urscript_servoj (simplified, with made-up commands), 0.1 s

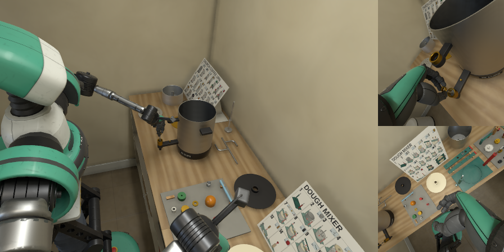R joints -17 76 41 117 -82 92 -87, 377 -339 467, 5 79 -61, 48 -56 -68, 30, tips 15 24 125, 24 69 125, 6 69 125, -10 40 66, -22 39 60. L joints 26 61 -51 111 23 -91 107, 416 353 163, 0 0 -100, -47 -88 0, 8, tips 16 -35 125, 24 -60 125, 6 -57 126, -10 -41 58, -22 -41 52. Torso joints 415. Base. Camera 215 -615 1034, 27 72 -64, 95 -30 6
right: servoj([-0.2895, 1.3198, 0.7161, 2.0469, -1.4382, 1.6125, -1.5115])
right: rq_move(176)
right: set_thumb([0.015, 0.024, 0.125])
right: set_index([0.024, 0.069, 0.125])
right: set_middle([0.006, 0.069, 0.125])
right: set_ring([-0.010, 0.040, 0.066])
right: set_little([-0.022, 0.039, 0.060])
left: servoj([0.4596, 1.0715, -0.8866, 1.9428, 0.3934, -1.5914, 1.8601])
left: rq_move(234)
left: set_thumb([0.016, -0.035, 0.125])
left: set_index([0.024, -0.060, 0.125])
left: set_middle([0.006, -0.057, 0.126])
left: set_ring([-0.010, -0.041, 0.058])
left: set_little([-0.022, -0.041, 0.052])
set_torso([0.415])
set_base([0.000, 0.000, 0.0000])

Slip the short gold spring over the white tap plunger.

right: servoj([-0.2892, 1.3210, 0.7153, 2.0456, -1.4372, 1.6117, -1.5119])
right: set_ring([-0.010, 0.040, 0.065])
right: set_little([-0.021, 0.039, 0.060])
left: servoj([0.4547, 1.0672, -0.8924, 1.9391, 0.3803, -1.5851, 1.8635])
left: rq_move(255)
left: set_thumb([0.015, -0.042, 0.123])
left: set_index([0.023, -0.057, 0.124])
left: set_middle([0.006, -0.052, 0.124])
left: set_ring([-0.010, -0.042, 0.057])
left: set_little([-0.021, -0.041, 0.052])
set_base([0.000, 0.000, -0.0002])
